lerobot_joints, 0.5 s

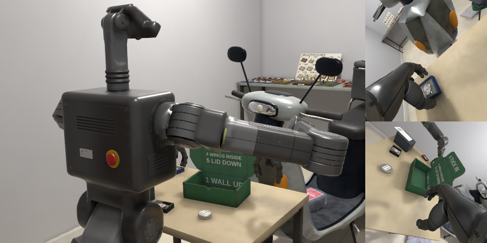R joints 64 67 -69 103 107 -54 -54, 443 -249 905, 11 6 -99, 24 97 9, 63, tips 14 7 124, 24 85 125, 6 85 125, -10 41 66, -21 39 59. L joints 52 38 -55 79 36 -60 29, 607 268 807, 1 11 -99, -100 10 0, 70, tips 15 -4 124, 24 -89 125, 6 -89 125, -10 -40 67, -21 -39 60. Torso joints 294. Base. Camera -787 -795 1407, 79 58 -22, 58 -81 -4
{"right_j1.pos": 63.5, "right_j2.pos": 67.5, "right_j3.pos": -68.9, "right_j4.pos": 103.4, "right_j5.pos": 107.4, "right_j6.pos": -54.3, "right_j7.pos": -53.9, "right_grip.pos": 66, "right_thumb_x.pos": 14.5, "right_thumb_y.pos": 7.4, "right_thumb_z.pos": 124.0, "right_index_x.pos": 23.5, "right_index_y.pos": 85.5, "right_index_z.pos": 125.3, "right_middle_x.pos": 6.5, "right_middle_y.pos": 85.4, "right_middle_z.pos": 125.3, "right_ring_x.pos": -9.8, "right_ring_y.pos": 40.7, "right_ring_z.pos": 65.5, "right_little_x.pos": -21.0, "right_little_y.pos": 39.4, "right_little_z.pos": 59.2, "left_j1.pos": 52.1, "left_j2.pos": 38.3, "left_j3.pos": -55.0, "left_j4.pos": 78.9, "left_j5.pos": 36.1, "left_j6.pos": -60.2, "left_j7.pos": 29.3, "left_grip.pos": 73, "left_thumb_x.pos": 14.7, "left_thumb_y.pos": -4.3, "left_thumb_z.pos": 124.3, "left_index_x.pos": 23.6, "left_index_y.pos": -89.3, "left_index_z.pos": 125.0, "left_middle_x.pos": 6.3, "left_middle_y.pos": -89.3, "left_middle_z.pos": 124.9, "left_ring_x.pos": -10.5, "left_ring_y.pos": -40.5, "left_ring_z.pos": 66.7, "left_little_x.pos": -21.1, "left_little_y.pos": -39.2, "left_little_z.pos": 59.7, "t1.pos": 294.3, "forward.pos": 0.0, "left.pos": 0.0, "turn_left.pos": 0.0}

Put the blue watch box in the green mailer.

{"right_j1.pos": 63.5, "right_j2.pos": 67.5, "right_j3.pos": -68.8, "right_j4.pos": 103.4, "right_j5.pos": 107.4, "right_j6.pos": -54.3, "right_j7.pos": -53.9, "right_grip.pos": 66, "right_thumb_x.pos": 14.5, "right_thumb_y.pos": 7.5, "right_thumb_z.pos": 124.1, "right_index_x.pos": 23.5, "right_index_y.pos": 85.0, "right_index_z.pos": 125.5, "right_middle_x.pos": 6.4, "right_middle_y.pos": 85.6, "right_middle_z.pos": 125.3, "right_ring_x.pos": -9.9, "right_ring_y.pos": 40.6, "right_ring_z.pos": 64.9, "right_little_x.pos": -21.5, "right_little_y.pos": 39.4, "right_little_z.pos": 58.6, "left_j1.pos": 51.3, "left_j2.pos": 37.9, "left_j3.pos": -55.1, "left_j4.pos": 78.1, "left_j5.pos": 35.4, "left_j6.pos": -59.0, "left_j7.pos": 29.4, "left_grip.pos": 76, "left_thumb_x.pos": 14.7, "left_thumb_y.pos": -2.3, "left_thumb_z.pos": 124.2, "left_index_x.pos": 23.6, "left_index_y.pos": -90.7, "left_index_z.pos": 125.0, "left_middle_x.pos": 6.3, "left_middle_y.pos": -90.7, "left_middle_z.pos": 124.9, "left_ring_x.pos": -10.6, "left_ring_y.pos": -40.5, "left_ring_z.pos": 66.7, "left_little_x.pos": -21.2, "left_little_y.pos": -39.2, "left_little_z.pos": 59.5, "t1.pos": 294.4, "forward.pos": 0.1, "left.pos": -0.1, "turn_left.pos": 0.0}
